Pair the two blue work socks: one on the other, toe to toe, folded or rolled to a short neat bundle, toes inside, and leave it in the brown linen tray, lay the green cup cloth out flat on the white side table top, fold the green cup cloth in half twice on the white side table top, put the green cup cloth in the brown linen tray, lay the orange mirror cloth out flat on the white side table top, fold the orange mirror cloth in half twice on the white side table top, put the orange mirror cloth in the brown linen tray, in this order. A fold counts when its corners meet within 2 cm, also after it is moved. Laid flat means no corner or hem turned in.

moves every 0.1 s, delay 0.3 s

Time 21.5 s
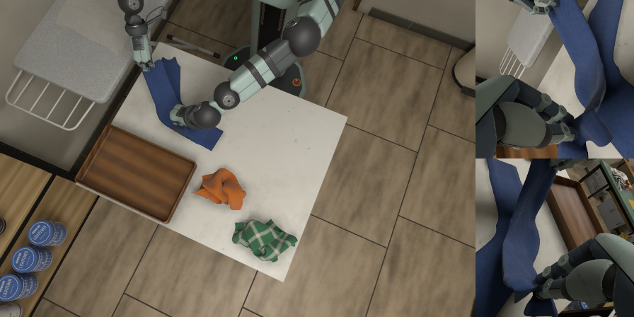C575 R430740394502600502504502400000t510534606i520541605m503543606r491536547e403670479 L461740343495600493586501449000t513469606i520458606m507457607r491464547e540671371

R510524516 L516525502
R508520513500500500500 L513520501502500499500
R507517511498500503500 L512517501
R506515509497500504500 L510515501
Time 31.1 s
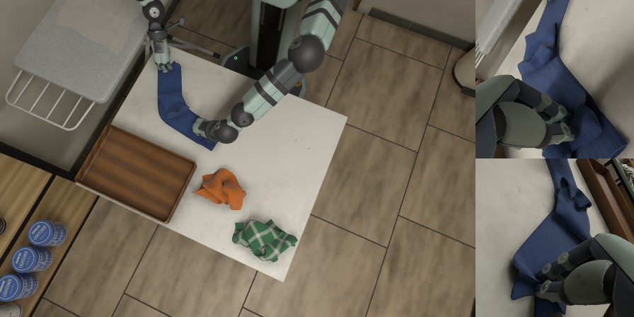C575 R437763408500600500504500400000t512533606i521542606m506544606r492534555e401682485 L474762344500600499586499449000t513469606i520458606m507458607r491464547e544681367

Rt502522493i496492497m499493496r500500497
R501500500t503524492i496490496m499491495
R501492495499500500500
R501482488498500500500r500500498
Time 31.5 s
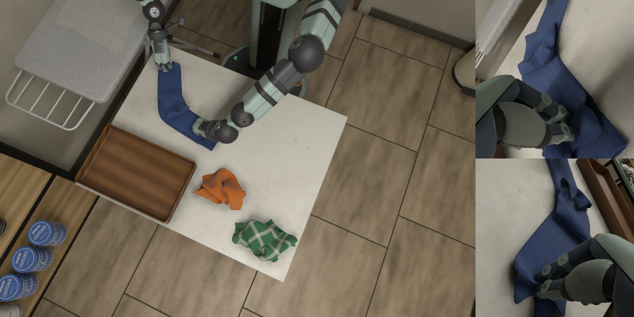C575 R437763408500600500504500400000t512534606i521542605m506544606r492534554e401682485 L474762344500600499586499449000t513469606i520458606m507458607r491464547e544681367

R502472481496500500500r500500498
R502466476495500500500r500500498
R503465474496499500500r500500498
R503466471498498500500r500501498
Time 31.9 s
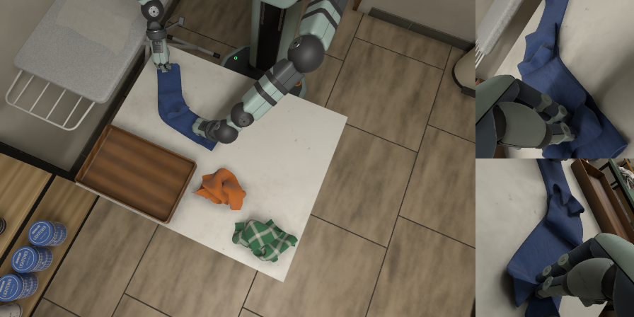C575 R437756403500600497504497400000t512534606i520542606m505544606r492534551e401679483 L474762344501600499586499449000t513469606i520458606m507458607r491464547e544681367

R505472467502495500500r500501498
R507480462506491500500r500501498e510478457
R509489461509488501500e514482450
R510497463511487502500r500501499
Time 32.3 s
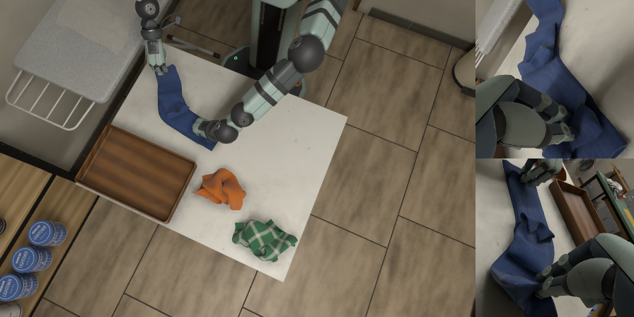C575 R438743391500600494507494400000t512534606i520542606m505544606r492535549e403670474 L474762344501600499586499449000t513469606i520458606m507458607r491464547e544681367

R511504467511486503500
R512509469511486503500
R513514472511487504500
R514519475511487505500
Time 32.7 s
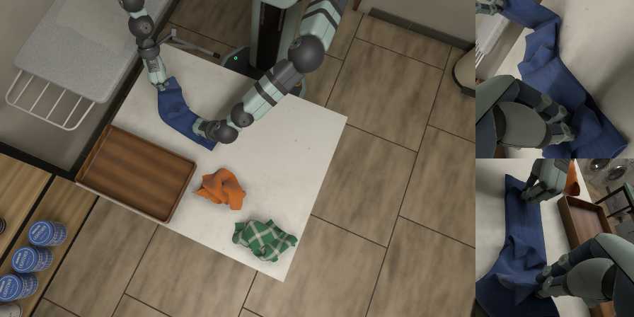C575 R442741376497600509526510404000t512534606i520542605m505544606r492536547e410663453 L474762344501600499586499449000t513469606i520458606m507458607r491464547e544681367

R514522478511487505500
R513523480510488505500
R510520486506492504500
R507518492503496502500
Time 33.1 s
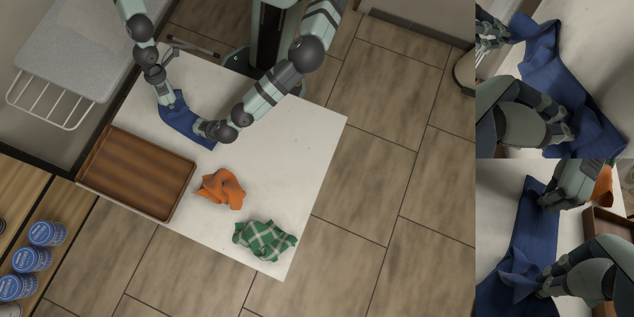C575 R447749365488596524542527414000t511534606i520542605m505544606r492536547e422664433 L474762344500600499586499449000t513469606i520458606m507458607r491464547e544680367

R503515496
R502514498
R501509499
hold
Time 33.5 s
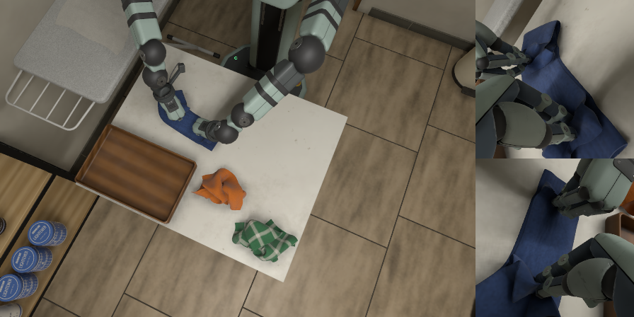C575 R450756360483594530548534419000t511534606i520542605m505544606r492536547e430668424 L474762344500600499586499449000t513469606i520458606m507458607r491464547e544680367

hold
hold
R499499502t503519494i498492497m499493496
R499498504t502507497i501502500m500500497r500499503
R499498504t501493499i501510500m500508499r500499504
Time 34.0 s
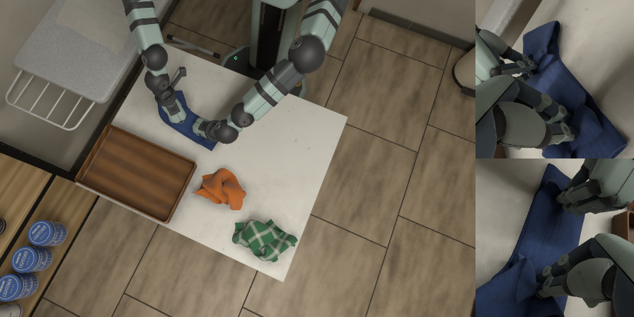C575 R450759360483594529548534419000t511534606i520542605m505544606r492536547e430670423 L474762344500600499586499449000t513469606i520458606m507458607r491464547e544680367

R499498504t502490498i500509499m500511499r500497506
R499498503t501486499i500513499m500510500r500498506
R499498503t500491499i500509499m500505500r500499504
R499499503t500496500i500505500
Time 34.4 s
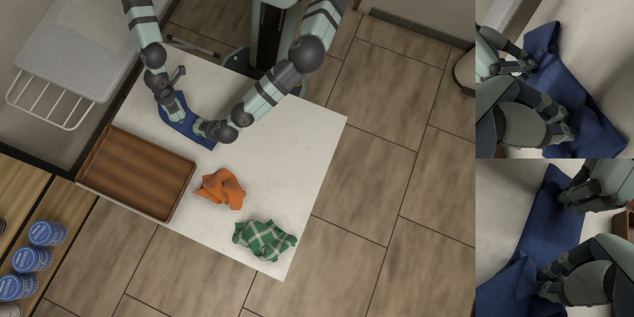C575 R449758361483594529548534419006t513531605i520548606m505551605r492534551e429669424 L474762344500600499586499449000t513469606i520458606m507458607r491464547e544680367

hold
hold
R501499501t500501500i500499500
hold
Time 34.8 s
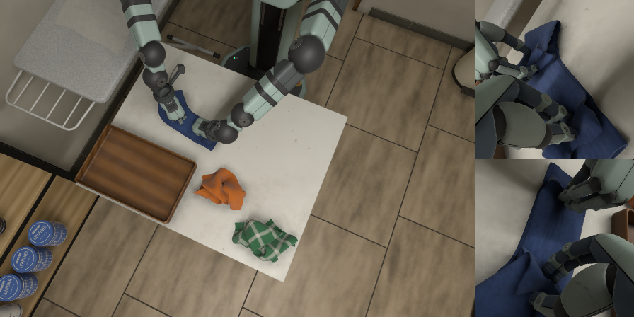C575 R448758362483594529548534419021t513523604i520556605m505556605r492533555e429669425 L474762344500600499586499449000t513469606i520458606m507458607r491464547e544680367

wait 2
R504495495t500496500i500504500m500503500 L501500501
R507490490m500504500 L501498501
R506478493 L500496502
R501468500499501500500e500486505 L499493502
R495465513497505499500e485483520 L497488504500500501500
